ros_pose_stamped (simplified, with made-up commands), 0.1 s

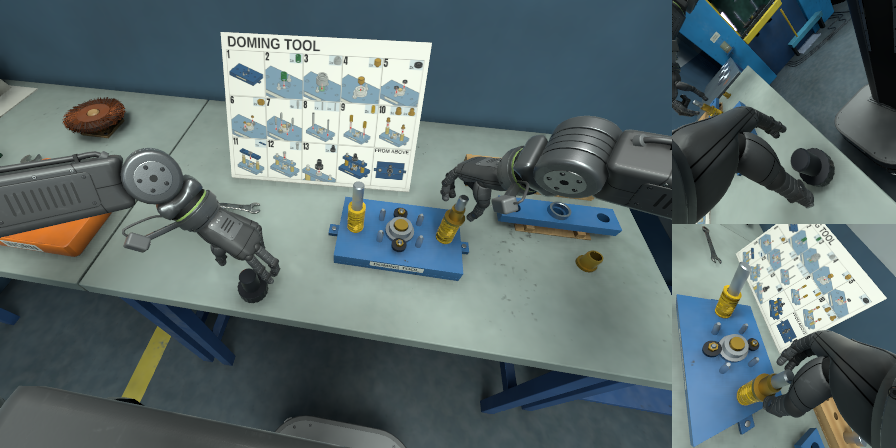R 509 -141 130, 0 0 -100, 79 61 0, 41, tips 12 12 105, 20 66 106, 5 66 106, -8 33 55, -18 33 50. L 356 203 79, 0 0 -100, 13 99 0, 78, tips 12 6 105, 20 -84 106, 6 -84 106, -8 -34 55, -18 -33 50. Base. Head 9 53. Camera 126 12 549, 59 10 -80, 16 -99 0
right_pose: {position: {x: 0.5093, y: -0.1406, z: 0.1302}, orientation: {x: 0.440, y: 0.898, z: 0.001, w: 0.002}}
right_gripper: {position: 0.0411}
right_thumb: {thumb_x: 0.0125, thumb_y: 0.0122, thumb_z: 0.1046}
right_index: {index_x: 0.0204, index_y: 0.0657, index_z: 0.1056}
right_middle: {middle_x: 0.0049, middle_y: 0.0660, middle_z: 0.1058}
right_ring: {ring_x: -0.0079, ring_y: 0.0334, ring_z: 0.0551}
right_little: {little_x: -0.0176, little_y: 0.0325, little_z: 0.0501}
left_pose: {position: {x: 0.3558, y: 0.2025, z: 0.0789}, orientation: {x: 0.068, y: 0.998, z: 0.002, w: 0.001}}
left_gripper: {position: 0.0778}
left_thumb: {thumb_x: 0.0125, thumb_y: 0.0060, thumb_z: 0.1046}
left_index: {index_x: 0.0196, index_y: -0.0844, index_z: 0.1059}
left_middle: {middle_x: 0.0056, middle_y: -0.0843, middle_z: 0.1056}
left_ring: {ring_x: -0.0079, ring_y: -0.0336, ring_z: 0.0554}
left_little: {little_x: -0.0179, little_y: -0.0329, little_z: 0.0498}
base: {forward: 0.0000, left: 0.0000, turn_left: 0.000}
head: {pan: 0.164, tilt: 0.930}

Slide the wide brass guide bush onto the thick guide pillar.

right_pose: {position: {x: 0.5199, y: -0.1699, z: 0.1412}, orientation: {x: 0.440, y: 0.898, z: 0.001, w: 0.002}}
right_thumb: {thumb_x: 0.0126, thumb_y: 0.0116, thumb_z: 0.1045}
right_index: {index_x: 0.0204, index_y: 0.0658, index_z: 0.1056}
right_middle: {middle_x: 0.0048, middle_y: 0.0661, middle_z: 0.1058}
right_ring: {ring_x: -0.0080, ring_y: 0.0338, ring_z: 0.0548}
right_little: {little_x: -0.0174, little_y: 0.0326, little_z: 0.0503}
left_pose: {position: {x: 0.3556, y: 0.2026, z: 0.0789}, orientation: {x: 0.068, y: 0.998, z: 0.002, w: 0.001}}
left_gripper: {position: 0.0782}
left_thumb: {thumb_x: 0.0126, thumb_y: 0.0066, thumb_z: 0.1049}
left_middle: {middle_x: 0.0057, middle_y: -0.0842, middle_z: 0.1055}
left_ring: {ring_x: -0.0080, ring_y: -0.0337, ring_z: 0.0549}
left_little: {little_x: -0.0177, little_y: -0.0329, little_z: 0.0498}
base: {forward: 0.0001, left: 0.0001, turn_left: 0.000}
